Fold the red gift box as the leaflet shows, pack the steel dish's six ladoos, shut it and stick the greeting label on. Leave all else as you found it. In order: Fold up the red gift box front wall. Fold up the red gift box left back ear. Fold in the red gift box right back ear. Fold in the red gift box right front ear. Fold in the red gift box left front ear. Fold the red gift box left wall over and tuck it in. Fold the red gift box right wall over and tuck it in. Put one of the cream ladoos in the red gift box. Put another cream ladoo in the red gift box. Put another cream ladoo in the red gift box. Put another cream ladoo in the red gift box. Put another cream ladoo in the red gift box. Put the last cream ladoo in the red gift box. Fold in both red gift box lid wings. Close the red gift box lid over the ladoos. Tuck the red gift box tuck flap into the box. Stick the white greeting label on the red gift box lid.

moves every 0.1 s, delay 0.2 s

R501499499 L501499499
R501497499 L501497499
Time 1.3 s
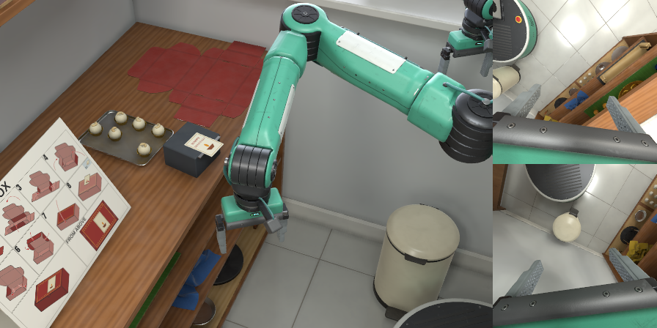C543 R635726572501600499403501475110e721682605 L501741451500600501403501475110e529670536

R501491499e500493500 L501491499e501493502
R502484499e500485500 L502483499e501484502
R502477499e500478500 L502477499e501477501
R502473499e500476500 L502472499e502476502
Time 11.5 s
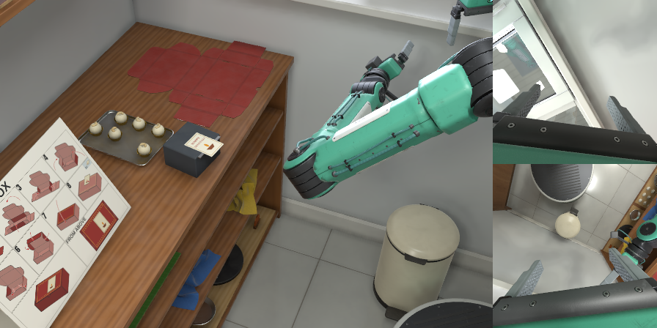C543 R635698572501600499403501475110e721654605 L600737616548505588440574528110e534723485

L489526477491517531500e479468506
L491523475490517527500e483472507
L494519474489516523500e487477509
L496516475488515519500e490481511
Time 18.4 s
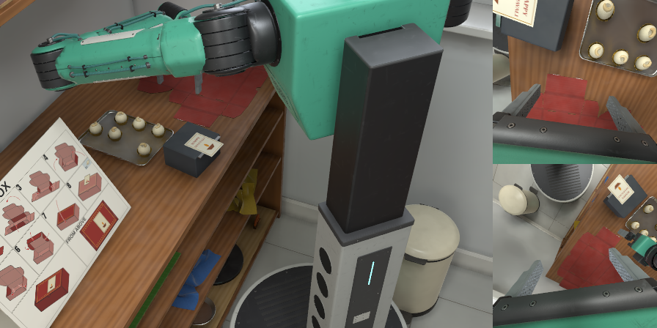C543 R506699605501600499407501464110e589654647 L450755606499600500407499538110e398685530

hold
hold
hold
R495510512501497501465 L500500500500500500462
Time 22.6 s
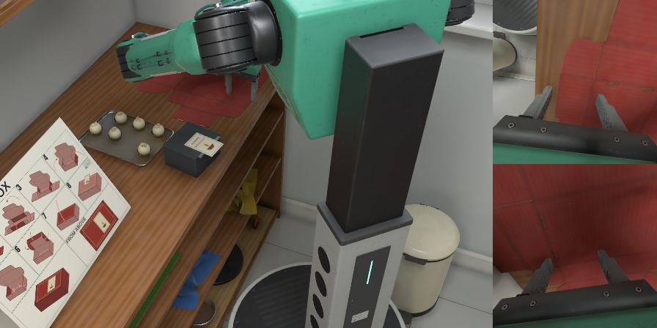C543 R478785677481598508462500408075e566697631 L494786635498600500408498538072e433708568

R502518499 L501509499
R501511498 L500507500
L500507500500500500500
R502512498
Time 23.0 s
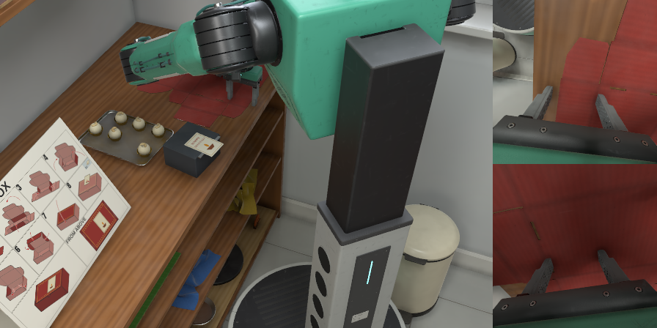C543 R478791676481598508462500408075e562700627 L495790634498600501408498538072e435711568

hold
L499506500
L494504501500500502500
L489502503500501503500
L486501504
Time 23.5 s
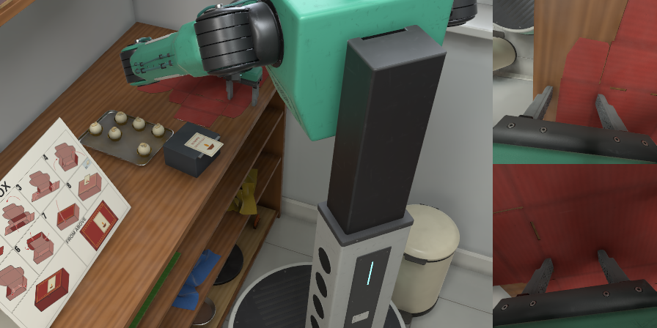C543 R478791676480598508462500408075e561701627 L495790634498600501408498538072e435711568

L488501503
L493498502e497495502
L496496501e497494502
L501497500
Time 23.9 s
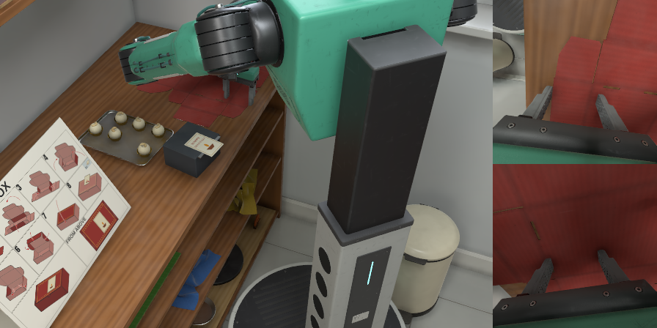C543 R478791676480598508462500408075e561701627 L492790635497600501408497539073e434710568

L504501499
L500503500
L494502502
L493499503
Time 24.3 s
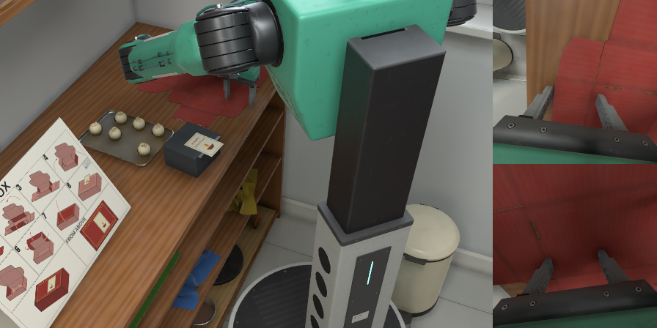C543 R478791676481598508462500408075e561701627 L493790635496600501408496539072e434709569

L496497502501500501500
L496493502502500503500
L496490502503499506500
L495486503504499510500
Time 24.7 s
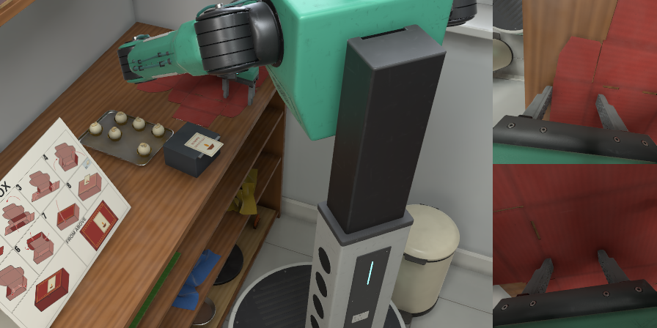C543 R478791677480598508462500408075e561701627 L492790635496600502408496539073e433709568

L494483504505500512500
L492481505505500512500
L490481506505500510500
L485485507
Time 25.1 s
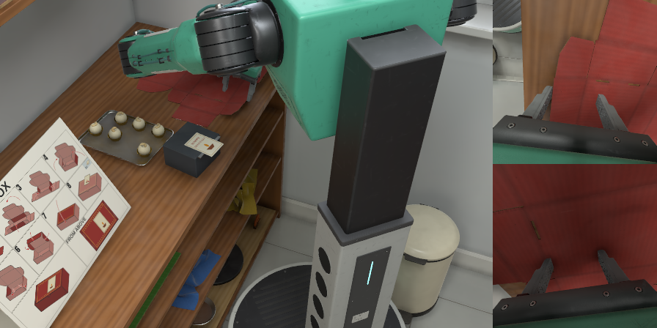C543 R478791677480598508462500408075e561701627 L490783635481598508410480539073e433706571

L481489509
L479495509
L480498508
L478499509
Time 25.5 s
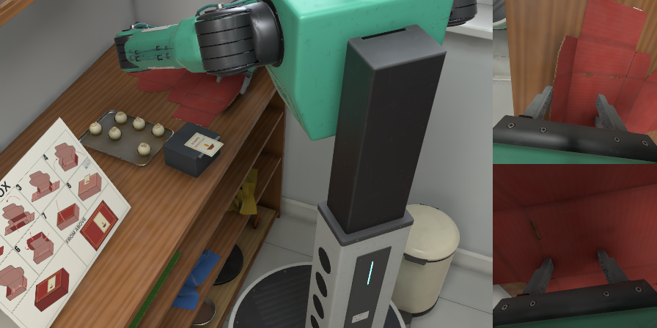C543 R478791677480598508462500408075e561701627 L485778638477597510411475538072e431703571

L476499510500500502500e494492500
L476503511501500504500e497493502
L478508510502500506500
L483512507503500506500
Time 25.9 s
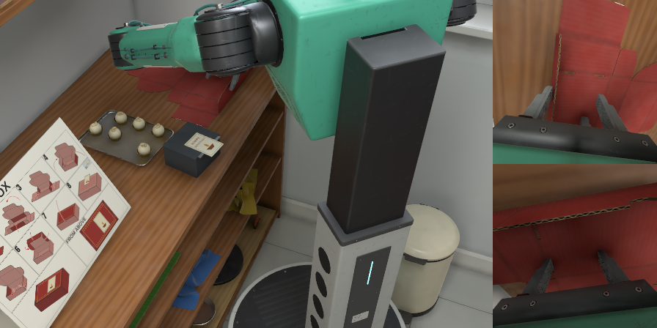C543 R478791677480598508462500408075e561700627 L475778642475596510412473538072e428700571

L488512505502500505500
L494508502501500503500
L496506501
hold
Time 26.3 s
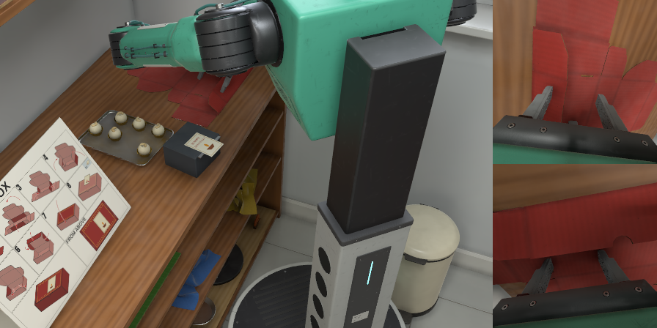C543 R478791677480598508462500408075e561701627 L470781644469594513413467537072e429701571

hold
hold
hold
hold
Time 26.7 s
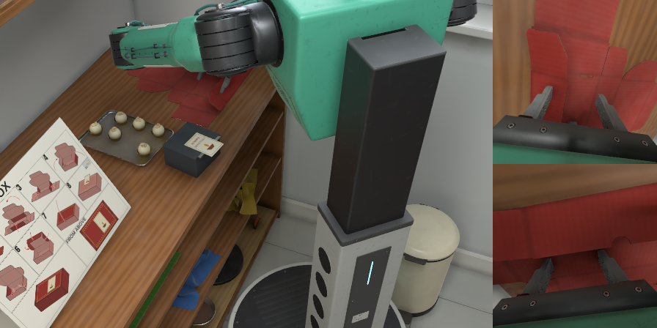C543 R478791677480598508462500408075e561701627 L470782644469594513413467537072e429701571

hold
hold
L509501496499499498460
L520500491498499495500
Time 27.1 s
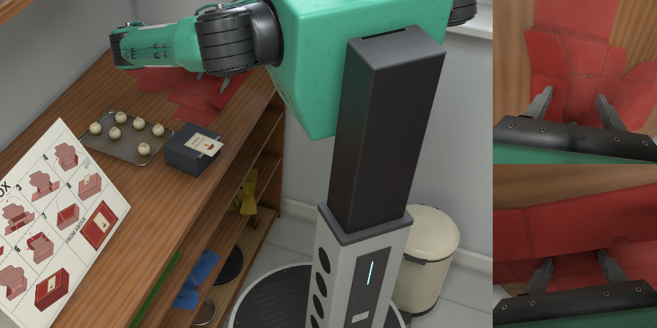C543 R478791677480598508462500408075e561701627 L470782644469594513413467537072e429701571

L529501488497500494500
L531501487497500493500
L530502488497500493500
L527504489497500493500
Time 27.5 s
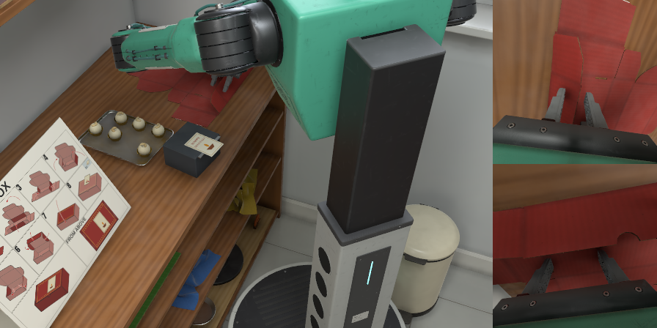C543 R478791677480598508462500408075e561701627 L478782641476597510411474538032e430702570

L517503493
hold
hold
hold
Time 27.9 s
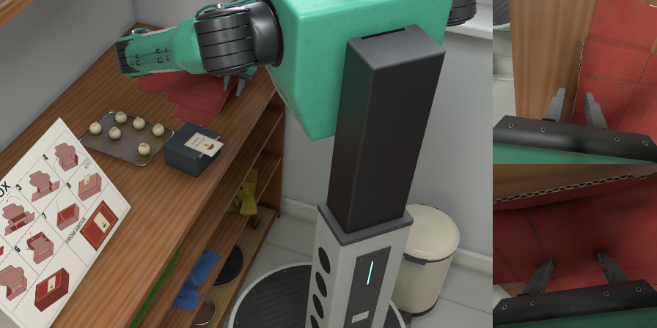C543 R478791677480598508462500408075e561701627 L487783637483598507409482538032e432706570

hold
L500500501
L499501501
hold
hold
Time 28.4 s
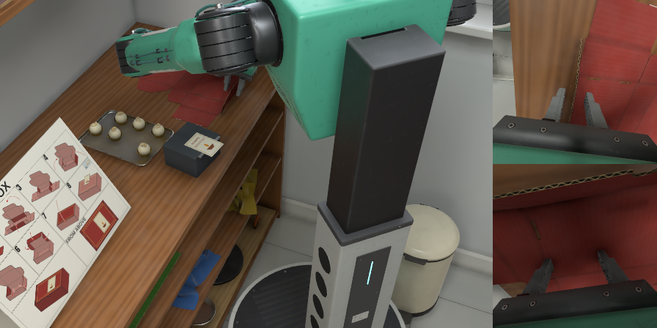C543 R478791677480598508462500408075e561700627 L487783637484598507409482538032e432706570

L500500501
hold
L501500501500500500468
L501500500
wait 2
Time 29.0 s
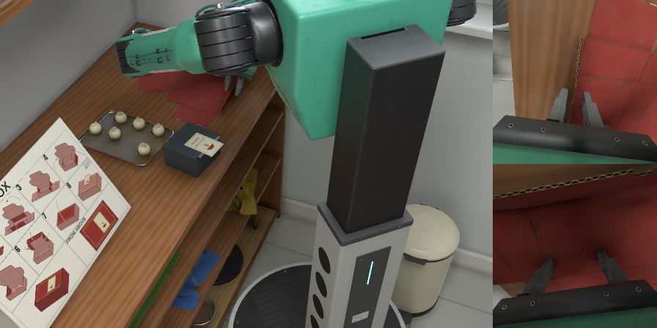C543 R478791677480598508462500408075e561700627 L487783637484598507409482538003e432706570

hold
hold
R503509498 L501500500499500499500
R503499497
R502488496e508493509 L501499499
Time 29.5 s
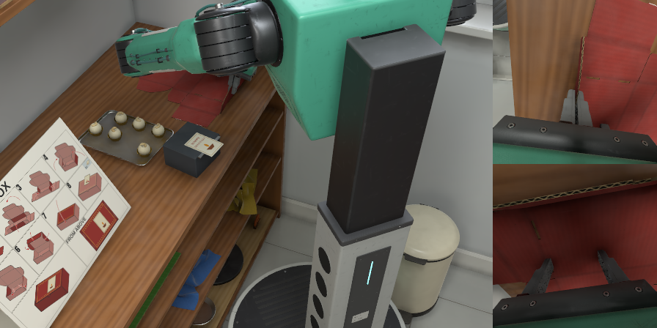C543 R478791677480598508462500408075e561700627 L487783637483598507409482538002e432706570

R501482493500501500500e510490511 L499499495e497496500
R500482490 L497499490500501500500
R500490485500503500500 L495499484500503500500
R501496482500505500500 L493499482500505500500
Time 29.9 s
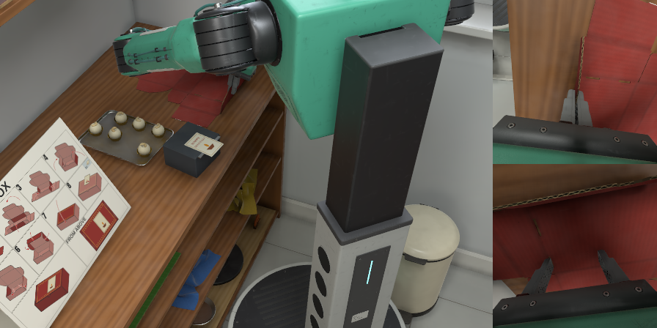C543 R478787675481598508461500408075e565698631 L486783636484599507409483539002e431705570

R504499484500509500500 L490499482500509500500
R508499487500513500500 L489500484500513500500
R512499489500515501500 L489500488499515500500
R514500491500516501500 L490500491499516500500
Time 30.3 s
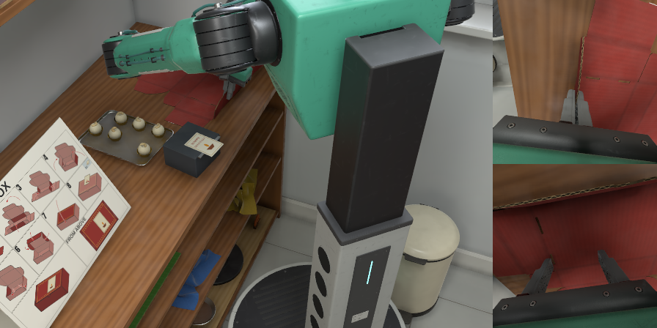C543 R478786669482598510452500412075e570697633 L483783629485598509414483548002e425704565

R515500493500516500500e510499504 L491499494500516500500
R515499493500516500500e509498504 L492499496500516500500
R514499493500516500500e509500503 L491500496500516500500
R513500491500516500500 L490500496500515500500
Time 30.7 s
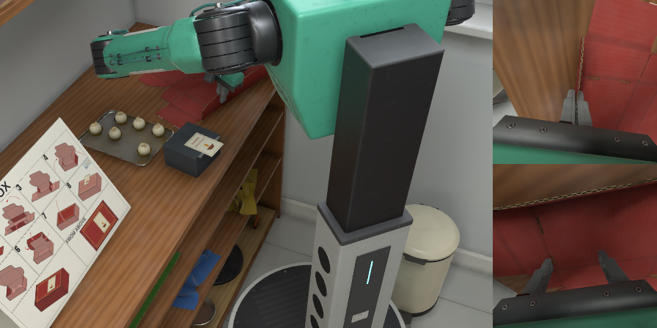C543 R484786665485598514433500426075e576697636 L478783626488599512428483567002e419701560

R511499488500516500500 L488499494500515500500
R508499484500515500500 L486499492500515500500
R505499481500515500500 L485499490500516500500
R503500480499516500500 L483499490500516500500
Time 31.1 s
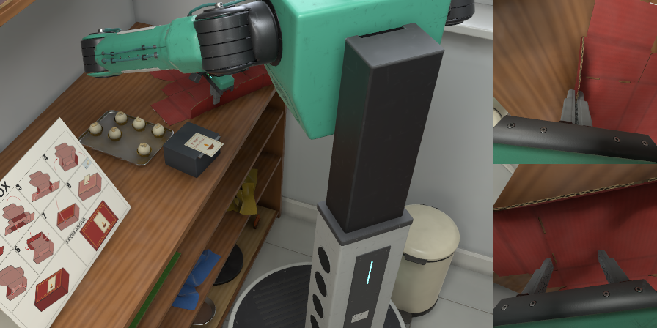C543 R489786661488598518417500444075e581697637 L473783624491598515445483582002e415698557

R502500479499516500500 L482500489500515500500
R501500477500515500500e495504497 L481500490500515500500e487487488
R500499477500515500500 L482499491500515500500
R499499476500516500500 L482499491500515500500
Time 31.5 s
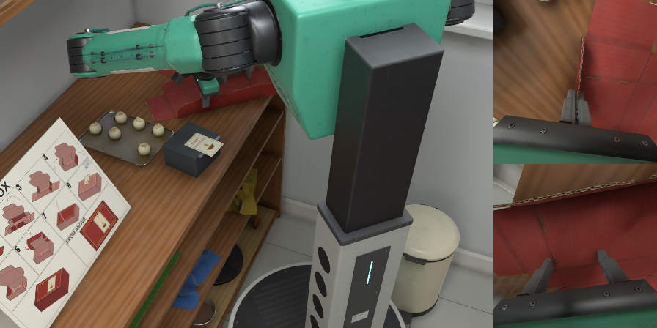C543 R490786651493598520406500467075e581700636 L465783620495598517469482593002e407692550

R499499477500516500500 L483499492500515500500
R500499478500516500500 L483499495500516500500
R502499483500516500500 L486499500500516500500
R503500486500515500500 L489499505500515500500
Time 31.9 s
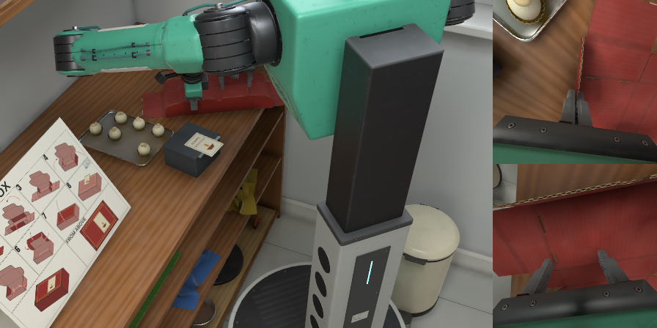C543 R489786643498598521401500487075e579702634 L458783617498598518488482598002e404688545

R503500489500515501500 L491499509500515500500
R503500491500515501500e496503496 L492499510500515500500
R504499494500514500500 L494499511500513500500
R504499496500511500500 L496499511500511500500
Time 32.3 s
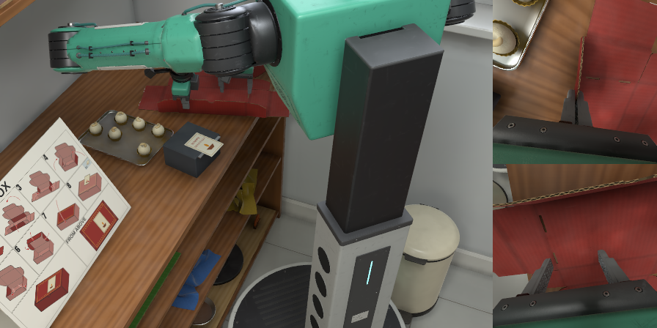C543 R490786637502598521401500510075e578705632 L452783620502598518511482598002e402685544

R503500497500508500500 L499500509500508500500
R503499499500506500500 L500501506500505500500
L500501503500503500500
hold
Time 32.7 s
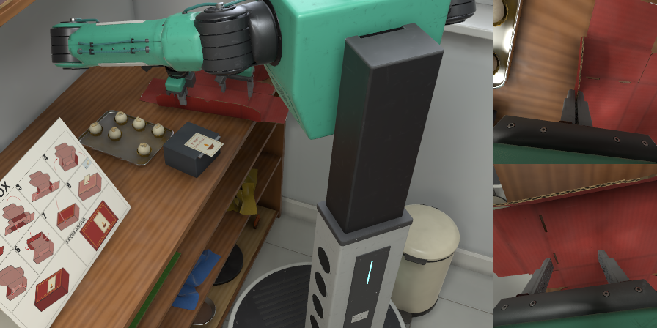C543 R491786636505598520403500525075e577706631 L451783624505598517525482595002e402684546

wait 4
R501500500
hold
R501500500
hold
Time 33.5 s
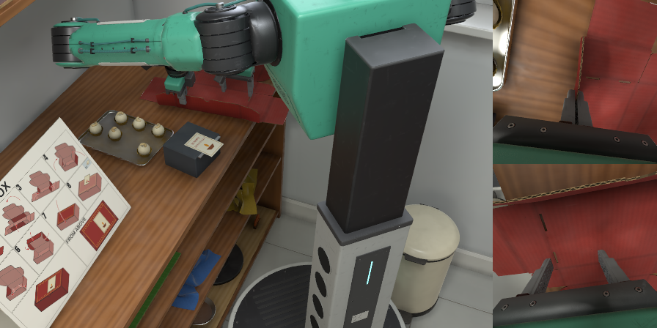C543 R491786636506598520404500527075e577707631 L450783625505598517527482595002e403684547

hold
L501499500500500500500
hold
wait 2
R501507499 L502499498500500500540
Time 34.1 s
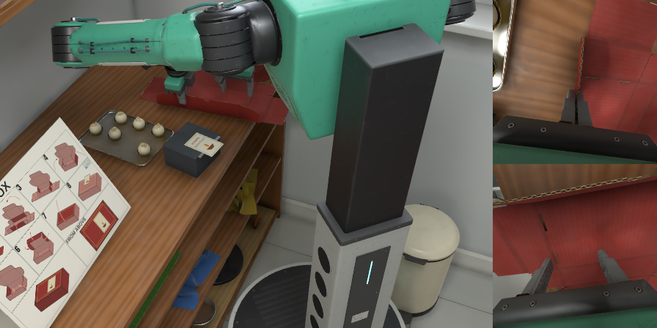C543 R491786636506598520404500527075e577707631 L450783625505598517528482594002e403684547

R499515499 L502499498500500500540
R499520499 L501499499500500500540
R500518499 L501497500500500500540
R502512499 L501485499500499500525
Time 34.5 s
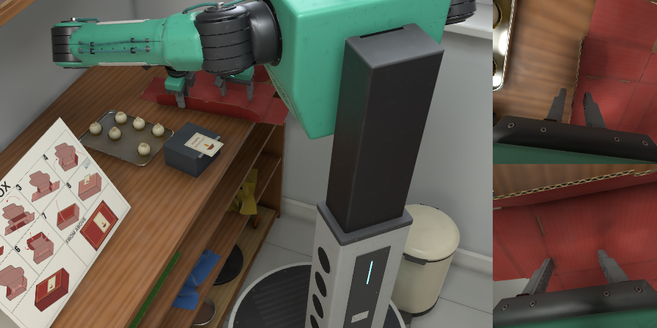C543 R490790636506598520404500527075e576708629 L450783625505598517528482594040e403684547

R502512499 L501474501500498500500
L498471510500492499500
L497476518500485499500
L497484524499480498500
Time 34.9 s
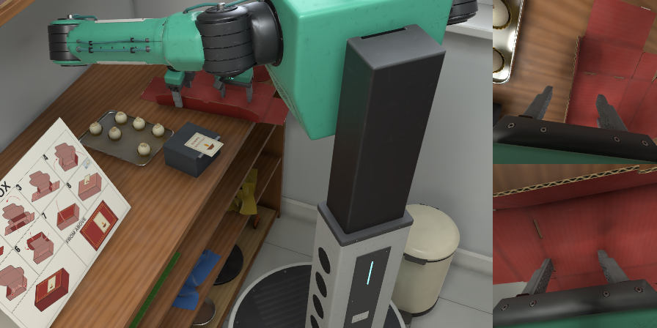C543 R490791636506598521404501527075e575709628 L451776625505598518525482595073e402681546

L496490527500477498500
L496494527500475498500e510502518
L496497526499475498500e511502519
L497500526498476498500
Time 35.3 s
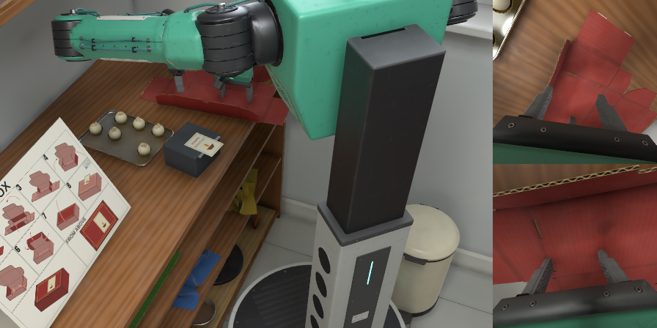C543 R490791636506598520404501527075e575709628 L449770635502598518495482598073e403680550

L498505524498476498500
L499508523497476498500
L499509522496476498500
L499509522496477498500
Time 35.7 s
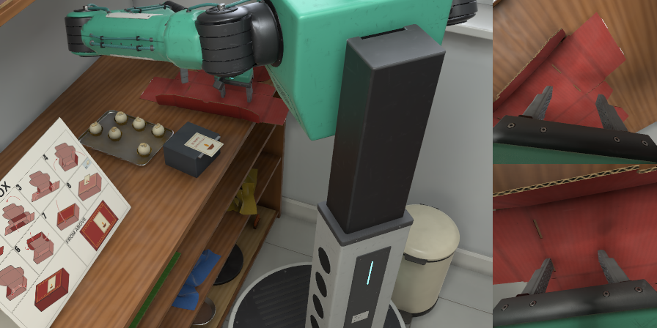C543 R490791636506598520404501527075e575709628 L447772647499599514455487588073e410684560

L499509522496477498500
L499508522496476498500e524507523
L500509522496476498500e526507523
L500509522497476499500e528508523
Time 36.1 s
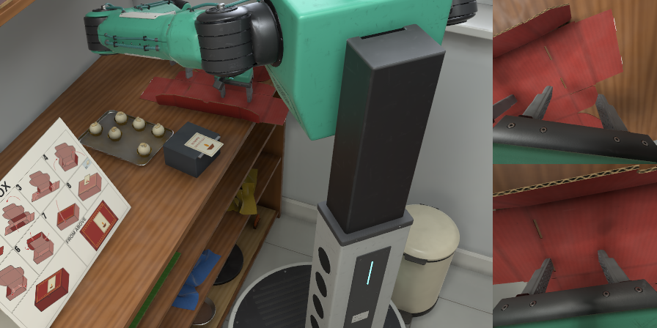C543 R490791636506598520404501527075e575709628 L447775655499600508430494571073e417687567

L500509522497476499500
L499509522496477498500
L499513520496479498500
L500521514498486499500
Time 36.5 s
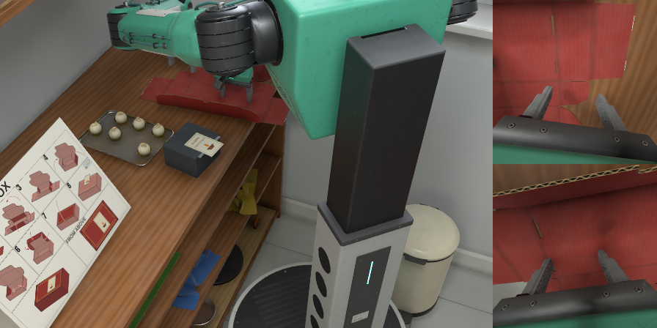C543 R490791636506598520404501527075e575709628 L446779664500600502409499542073e428690576

L500528505500494500500
L500524500
L500513500
L500505500500500500500
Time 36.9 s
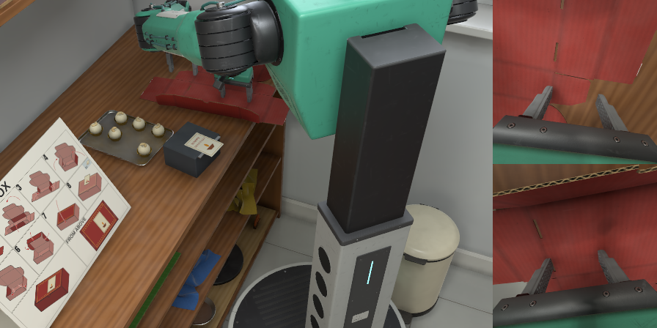C543 R490791636506598520404501527075e575709628 L446789669502600499403502526073e443696583

hold
hold
L507502499500501499500
L513502498500502498500
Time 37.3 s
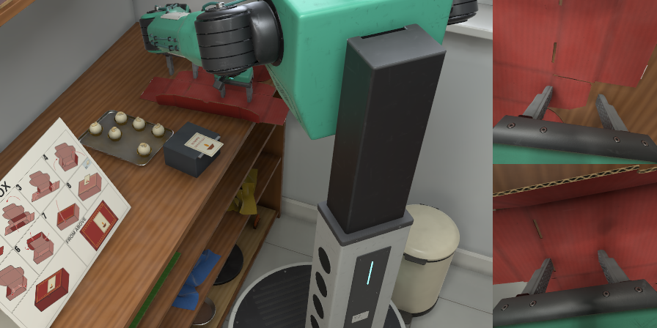C543 R490791636506598520404501527075e575709628 L446791669502600499403503526073e446698584

L514502497
L511502498
L507499498
L505496499499501498500
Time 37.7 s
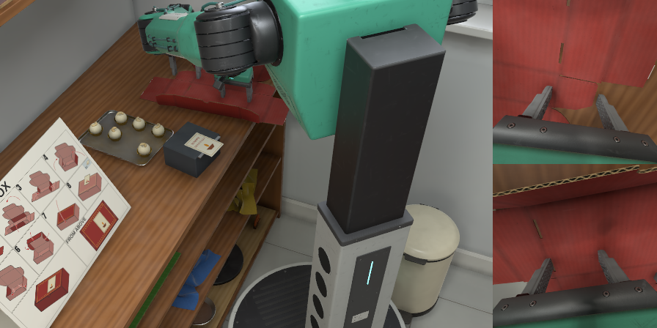C543 R490791636506598520404501527075e575709628 L449791669503600500404503526073e445698584

L499498501
L496501502
L499502499
L504502497
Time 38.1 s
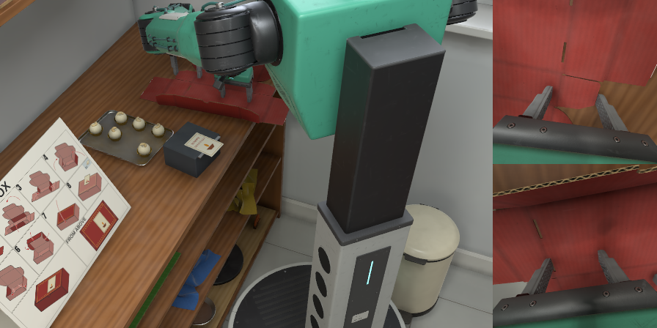C543 R490791636506598520404501527075e575709628 L450790669504600499404504527073e445698584

L506500497
L505496497499500498500
L504491498498500496500
L505486498498500493500
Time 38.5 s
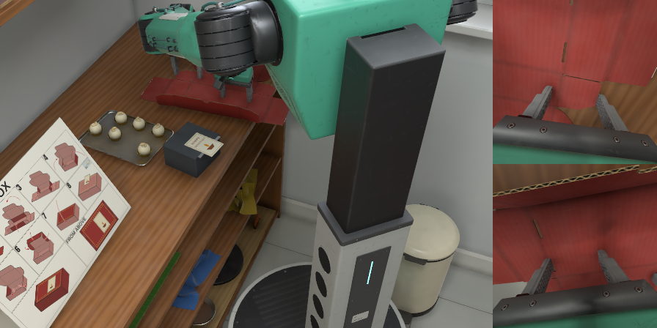C543 R490791636506598520404501527075e575709628 L450790669504600499404504527073e445698584

L507483497497500490500
L509482496497500489500e497494503
L512483496497500490500
L514485496497500492500
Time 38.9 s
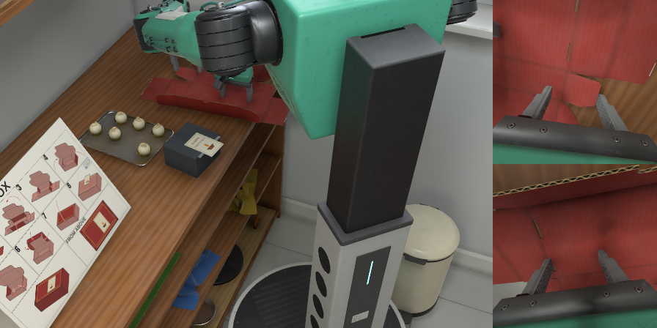C543 R490791636506598520404501527075e575709628 L451784668514599496405515527074e443697583

L517491497499500500500
L517498499502500509500
L513505501505500515500
L507509502505500516500
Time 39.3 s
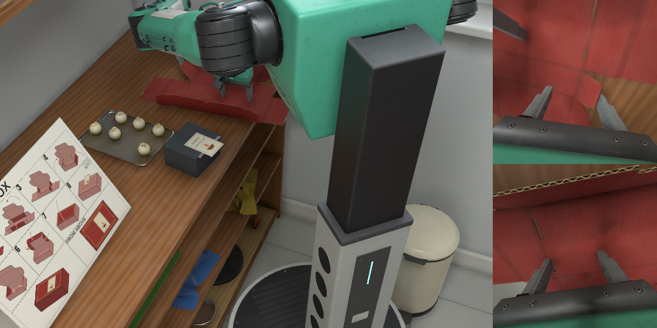C543 R490791636506598520404501527075e575709628 L457780667518598494405519527073e440694583

L503507501503500510500
hold
hold
hold
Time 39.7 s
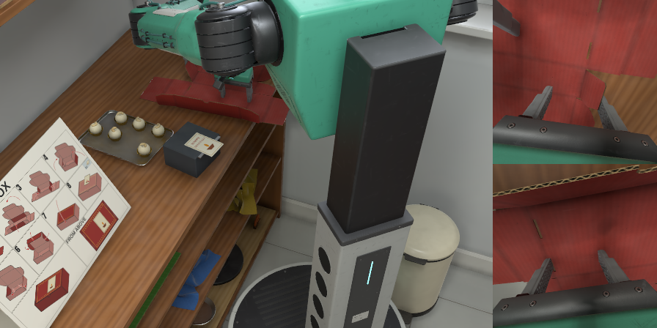C543 R490791636506598520404501527075e575709628 L460782668500600500404500527073e440694583

hold
hold
L500500499
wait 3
L500500499500500500460
L500500499500500500460
